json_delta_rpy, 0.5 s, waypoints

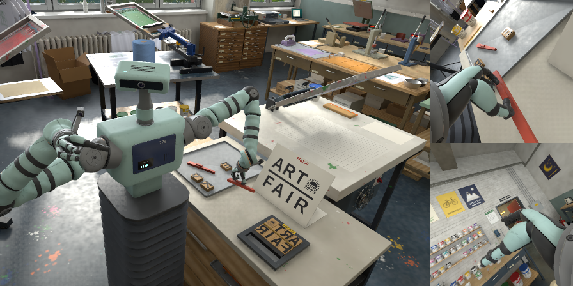R 395 -346 678, 88 48 3, 44 -82 35, 81, tips 13 -10 103, 18 89 104, 3 90 105. L 129 444 105, 23 5 -97, 97 -1 23, 22, tips 13 -16 91, 14 -63 91, 5 -38 53. Base. Camera 1043 -560 1083, -65 58 -49, 63 77 9

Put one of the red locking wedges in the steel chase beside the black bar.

{"right": {"position": {"x": 0.9, "y": 0.1, "z": -0.2}, "rotation": {"roll": 0.1, "pitch": 0.0, "yaw": 0.0}}, "left": {"position": {"x": 101.4, "y": -60.0, "z": -8.3}, "rotation": {"roll": 1.8, "pitch": 4.2, "yaw": 1.2}, "grip": 0.09, "thumb": {"thumb_x": 0.3, "thumb_y": -6.8, "thumb_z": -1.5}, "index": {"index_x": 0.9, "index_y": 6.3, "index_z": -1.7}, "middle": {"middle_x": 0.0, "middle_y": -0.1, "middle_z": 0.0}}}
